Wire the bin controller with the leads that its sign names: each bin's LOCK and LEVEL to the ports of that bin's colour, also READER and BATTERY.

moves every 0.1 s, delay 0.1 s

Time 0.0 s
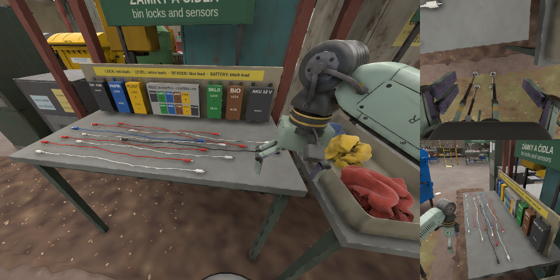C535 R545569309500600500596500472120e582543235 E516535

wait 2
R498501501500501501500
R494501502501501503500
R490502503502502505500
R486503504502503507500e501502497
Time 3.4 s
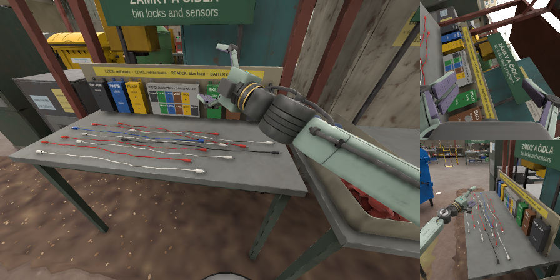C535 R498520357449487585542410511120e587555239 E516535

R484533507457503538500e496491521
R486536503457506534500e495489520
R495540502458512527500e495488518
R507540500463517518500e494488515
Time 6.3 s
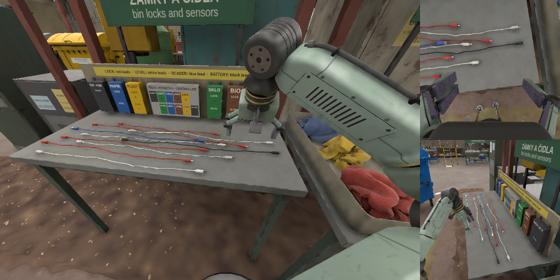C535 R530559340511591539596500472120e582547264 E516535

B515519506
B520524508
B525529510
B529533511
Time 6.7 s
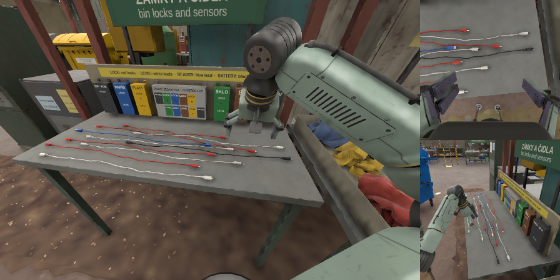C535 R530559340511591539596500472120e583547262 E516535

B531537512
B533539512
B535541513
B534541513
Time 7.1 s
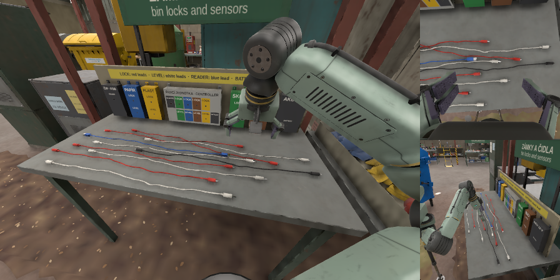C535 R530559340511591539596500472120e584547261 E516535

B533540513
B531538512
B529535512
B526531510
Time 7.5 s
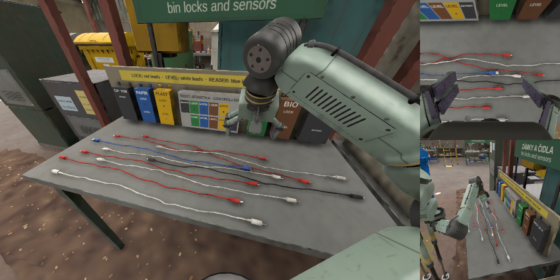C535 R530559340512591539596500472120e583547262 E515535

B523527509
B518521507
R501499499 B514516505
B508509503
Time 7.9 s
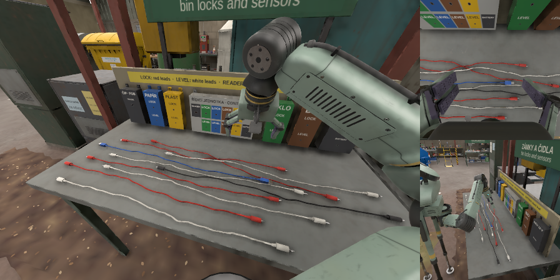C535 R530559340512591539596500472120e582547263 E515535

hold
hold
hold
hold
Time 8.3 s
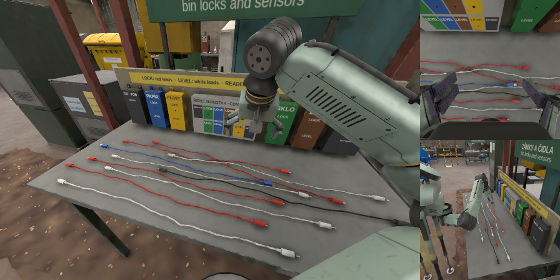C535 R530558340512591539596500472120e581547264 E516535

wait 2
E497501
E481509
E457519
E439527
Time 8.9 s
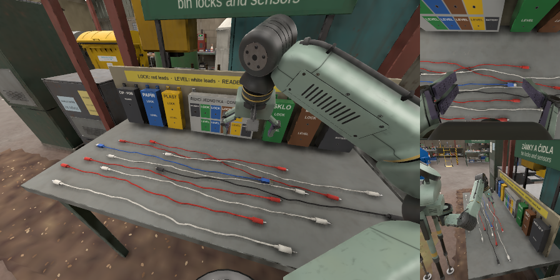C536 R525558342510591539597500476120e580546268 E513536

E443525
hold
hold
hold
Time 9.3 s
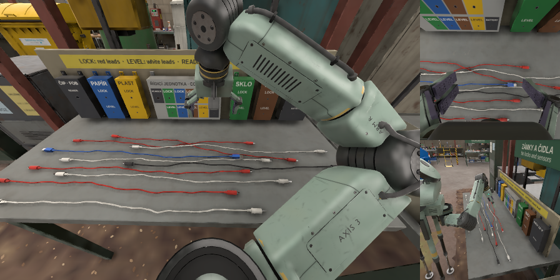C542 R500556346501591541600500497120e569544286 E501542

hold
hold
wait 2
R506501500499503500489
R514503500499506500460e506496487
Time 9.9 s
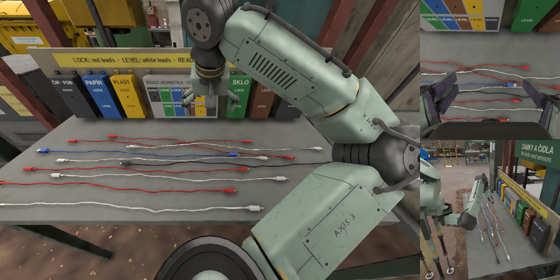C542 R499556346501591540600500498120e569544287 E500542

R525506500498510500460e509496480
R535507500497514501460e511501479
R540508501496516501460e511502479
R542509501496517501460e509492470
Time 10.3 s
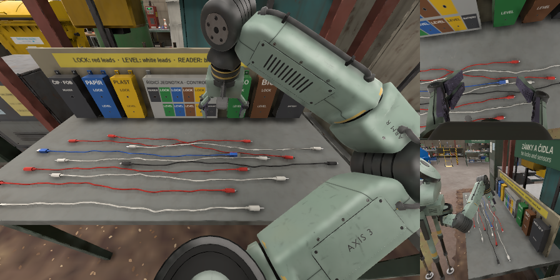C542 R511558346506593536598501481097e572543280 E500542

R543509500496518501460e507490469
R542508499497518501460
R542509500497518501460
R542509501497518501460
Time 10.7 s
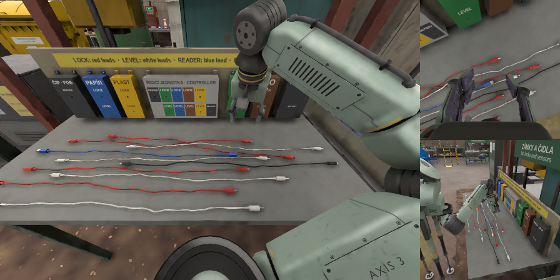C542 R530562346513595528589501455060e575542268 E500542

R542509500497518501465e504502487
R541509500497517502500e504501487
R541508500497517502500e504503489
R542509500497518502500e503503491
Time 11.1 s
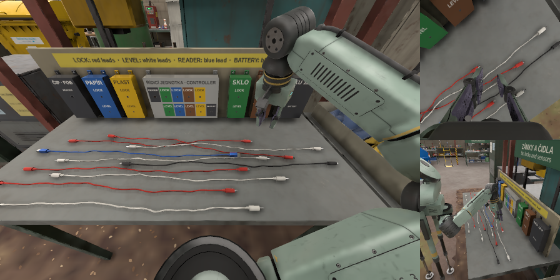C542 R548567346517597519574500433024e578544262 E500542

R543509500497518502500e503504493
R543509500498518503500e503504494
R541509501498518503500e502504496
R542509501498518503500e502504498
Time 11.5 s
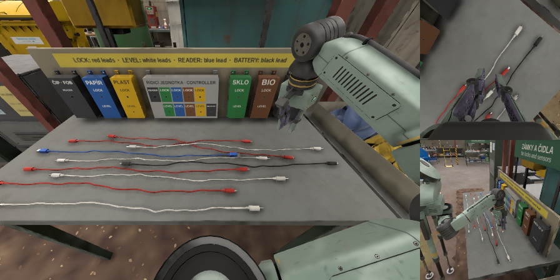C542 R567571345516598510553500415021e579545259 E500542

R541508501499517503500e502504499
R542508500499518503500e501503501
R542509500499518503500e501504503
R542509501499518503500e500503505
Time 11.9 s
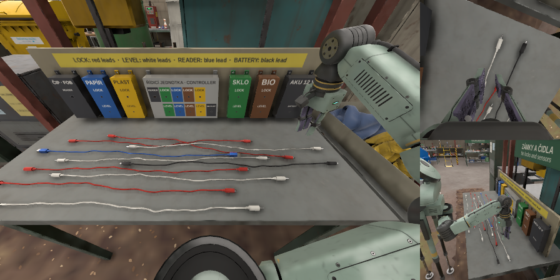C542 R585574345513599504528500404021e580547259 E500542

R542509501499518503500
R539509500500516502500
R533510500500514502500
R524509501500510502500
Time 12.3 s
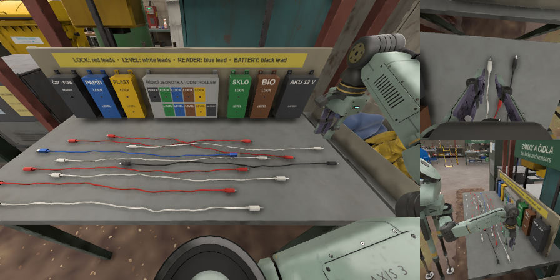C542 R603578345508600500502500400021e580549262 E500542

R513507501500506500500
R505505501
R501502500
hold
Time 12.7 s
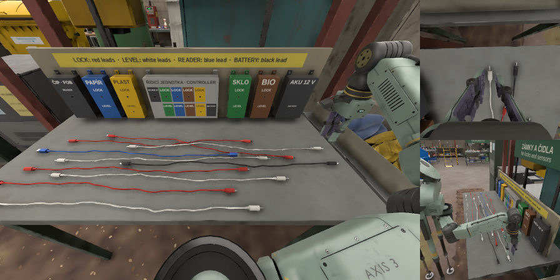C542 R608581345507600499494500400021e580551264 E500542

hold
R495506500
R490514500500499501500e503504493
R486521501500498501500e502500489
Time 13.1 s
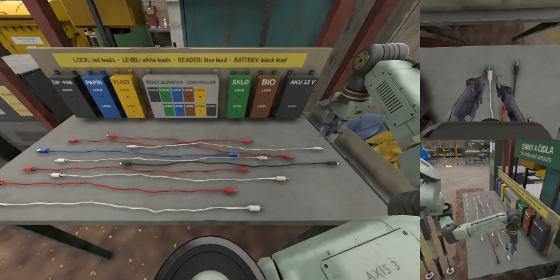C542 R607583345507600499495500400021e581552263 E500542

R484525501500498500500e502500488
R489525500e503505491
R495522500
R499516500
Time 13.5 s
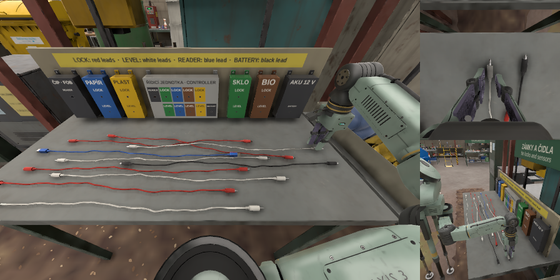C542 R601594345507600499497500400021e582553259 E500542

R500509500
R500503500
hold
R500503500500499500479
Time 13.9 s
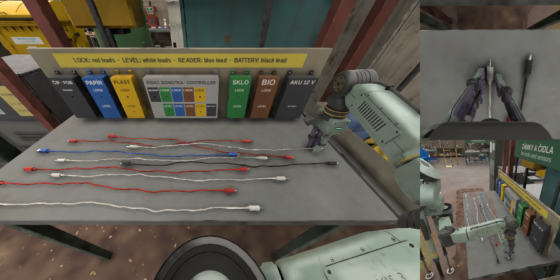C542 R601597345507600500497500400021e583555259 E500542

hold
hold
hold
hold
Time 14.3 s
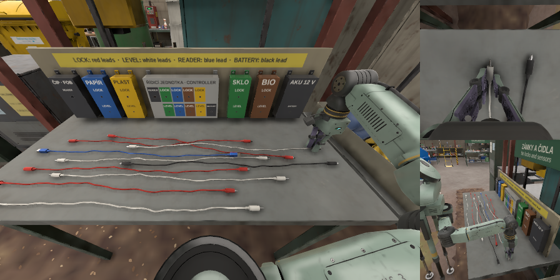C542 R601597346507600501498501400012e583556258 E500542

hold
hold
hold
R499497499
R498490499
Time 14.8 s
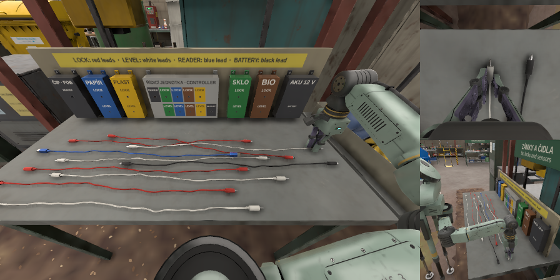C542 R601597345507600500498501400012e583556258 E500542

R495478501500496500500
R492469501500492500500
R489466503500488500500e493482506
R488469506500484499500e493483507
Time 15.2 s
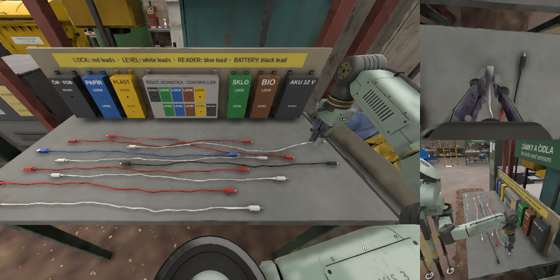C542 R599586346507600501506500400012e581552259 E500542

R486471509500482498500e493486509
R486475510500482498500e493488510
R487479510500482499500
R486479510501482499500
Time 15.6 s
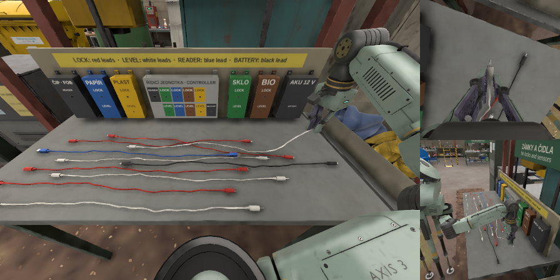C542 R593574350509600503533500406012e578545263 E500542

R485479511501482498500
R484480512501482498500
R484484512501482499500
R482486513501482499500
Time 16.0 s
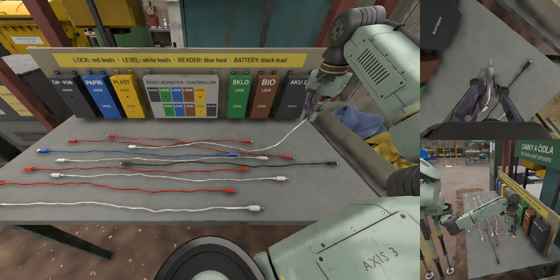C542 R586565355510599507558500418012e576542268 E500542

R480491514501482499500e494495510
R479496515501482499500e495497509
R479503515502482499500e499504508
R480509515502482499500e501507507
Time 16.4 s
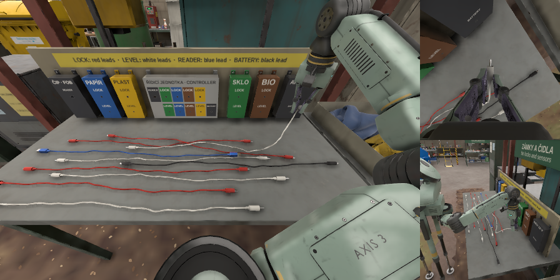C542 R577562361509599511578500437012e573541273 E500542

R482514514502482499500
R483517512502482499500
R484519512502482500500
R484520512501482500500
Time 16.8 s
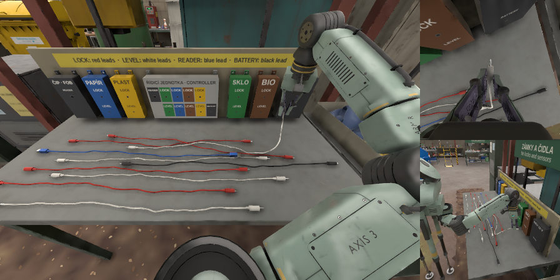C542 R569569367507598516592500461012e574545275 E500542

R484520512501482500500
R484520512502482500500e502512505
R485520513502483500500
R487519513502486500500
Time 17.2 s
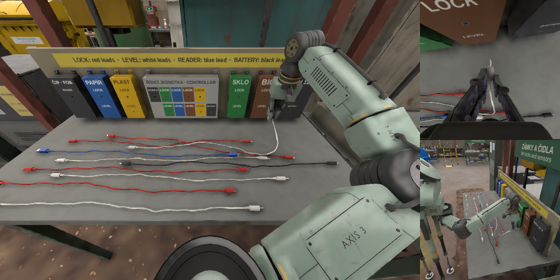C542 R562577373502598519599500488012e576551278 E500542

R491517515501490500500
R495513516501495500500
R498507513500498500500
R500503509
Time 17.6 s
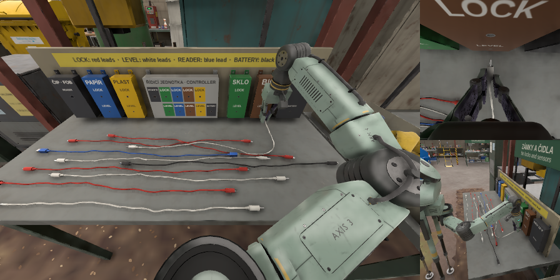C542 R559584379499598521600500501012e575556283 E500542

R500501505
R500500502
R500500501
hold
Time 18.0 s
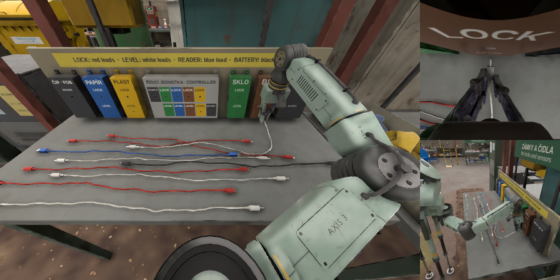C542 R559584381499598521600500501011e574556285 E500542

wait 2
R500500502
R500500505
R500500507
R500500506
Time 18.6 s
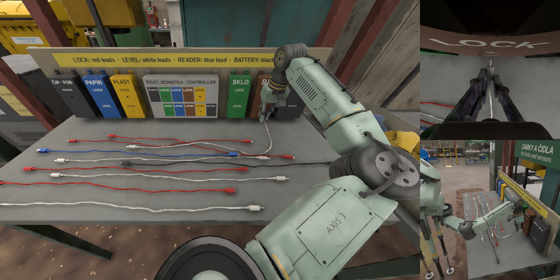C542 R559584383499598521600501501011e573556287 E500542

R501497504
R500494503
R500495503
R500497504
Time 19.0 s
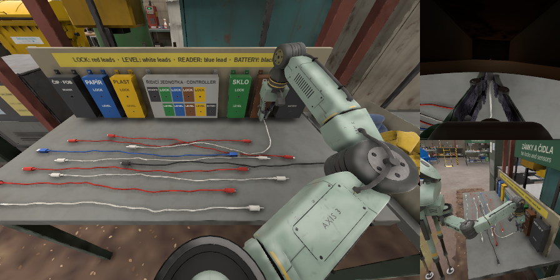C542 R559584384499598519600501501012e572556289 E500542

R500499508
R500499511
R500499510e496496504
R500499511
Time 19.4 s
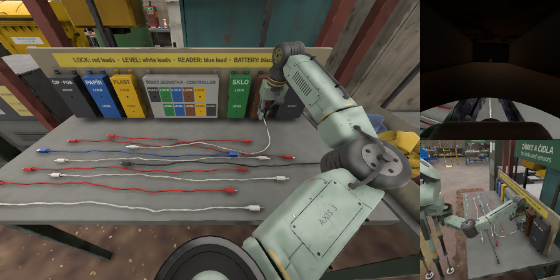C542 R559584386499598519600501501012e571556291 E500542

R500499510
hold
hold
R499499509
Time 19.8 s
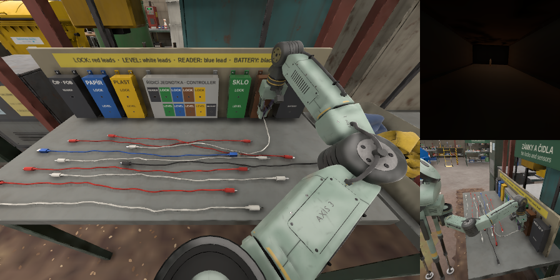C542 R559583387499598518600501501012e570555292 E500542

R499499510
R499500510
hold
hold
R500500504
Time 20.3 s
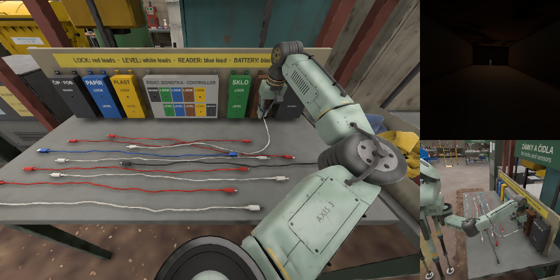C542 R559583388499598519600500501012e570555292 E500542

R501500499502500500510
R501500499502500500509
R500500499
hold
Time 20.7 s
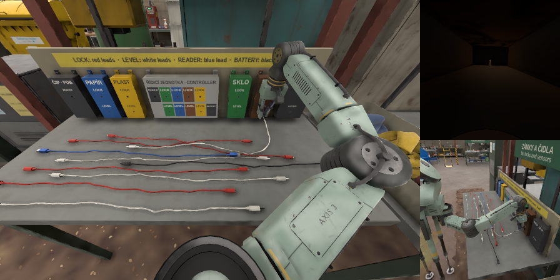C542 R559583387499598521600500501020e571555291 E500542

hold
R501496498
R500492494
R499486485
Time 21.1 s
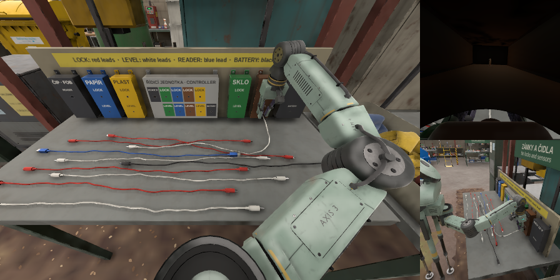C542 R559582386500598521600500501021e571555290 E500542

R496482477500499500500
R485483474500495500500e507492483
R472488475499491500500e504491488
R459494481498488500500e500495497
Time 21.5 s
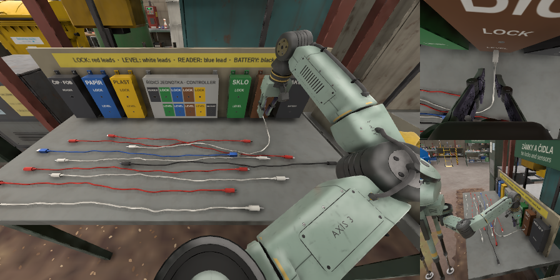C542 R554576377499598521600500506021e574553284 E500542

R451499487498485500500e496498507
R447501490498484500500e494500512
R447501490498484500500e492499514
R446500490498483500500e490500517
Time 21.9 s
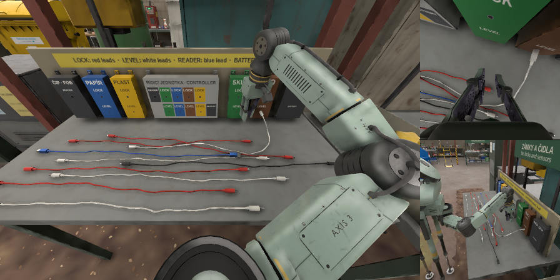C542 R533575371495598518596499527021e573551285 E500542

R447500490498483500500e488498518
R447501490498484500500e486497519
R447501490498484499500e484497521
R447500490499484499500e482497523
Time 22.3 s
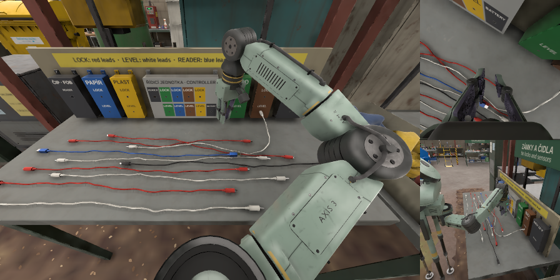C542 R510575367492599514586500551021e568550293 E500542

R448500490499484500500e480497523
R447501490499484500500e477497524
R448502490499484499500e475497524
R448503490499484499500e473497524
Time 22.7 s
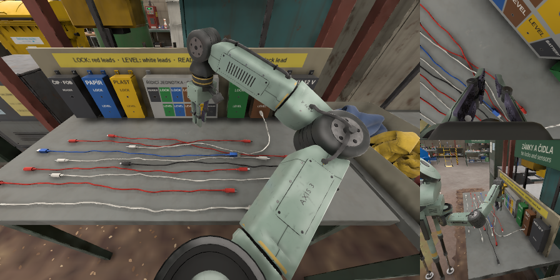C542 R486575363491599510571499570021e559548303 E500542

R448504490499484500500e471498524
R447505490499484500500e468498524
R448504490499484499500e465498523
R448503490499484499500e463498521
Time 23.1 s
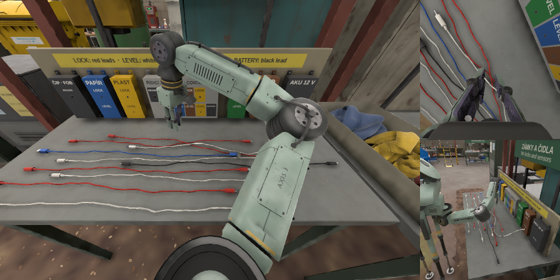C542 R463577359491599506552499585021e546547314 E500542

R448503490499484499500e460498520
R448503490500484499500e459499518
R447502490500484499500e456499516
R449502490500485499500e456499513
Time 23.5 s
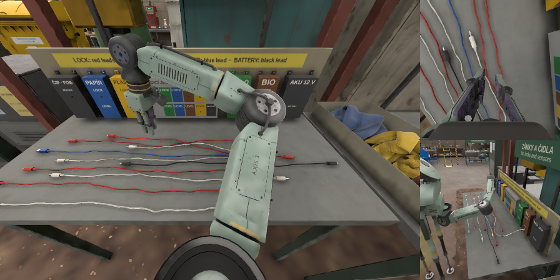C542 R440578355492600503529500596021e528546323 E500542

R451502491500485499500e456499510
R458503492500487500500e462502508
R468505494500490500500e472503505
R484505497500495500500
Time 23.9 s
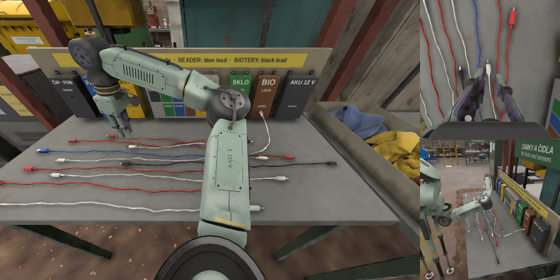C542 R420580351493600501509500600021e509546328 E500542

R494504499
hold
R500501500
hold
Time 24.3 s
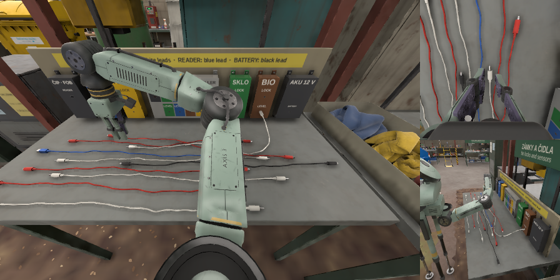C542 R417581351493600500506500600021e504547329 E500542

hold
R505506500500499500500
R510513499
R514521499
R515525499500499501500
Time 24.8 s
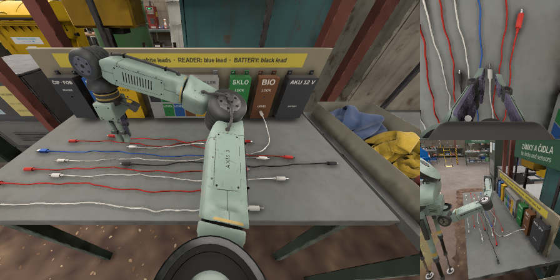C542 R420585350493600500505500600021e507548330 E500542

R511525500e516511501
R505522500500500500500
R501515500
R500509500
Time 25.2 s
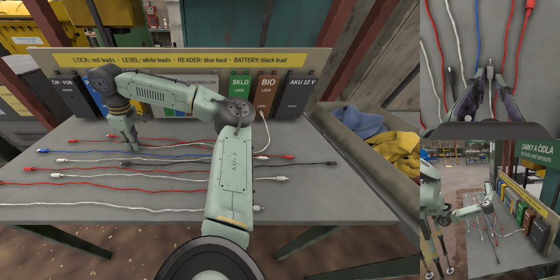C542 R423595350493600501505500600021e514553330 E500542

hold
hold
R500502500500500500479
hold
hold
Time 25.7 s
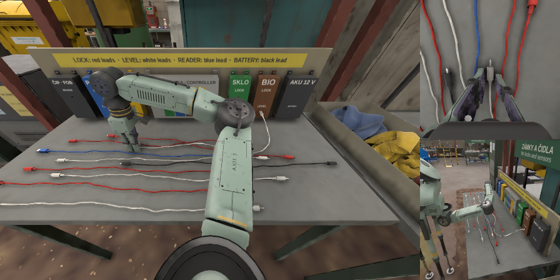C542 R423596350493600501505500600020e514555330 E500542

hold
hold
hold
hold
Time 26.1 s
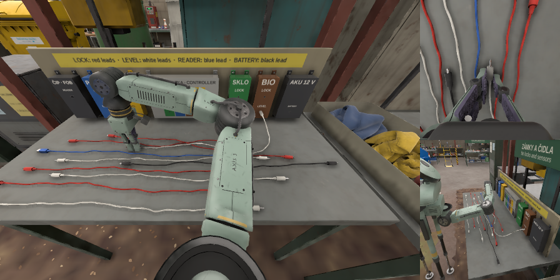C542 R423597350493600501505500600012e514555331 E500542

hold
R501496500
R503489500500501500500
R506477501500504500500
R509468502500508500500e502482494
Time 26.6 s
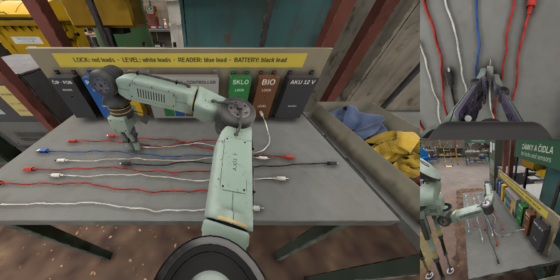C542 R424594350493600501505500600012e514554330 E500542

R512466503500512500500e506478491
R515467506500516501500
R516471508500518502500
R517473509500518502500
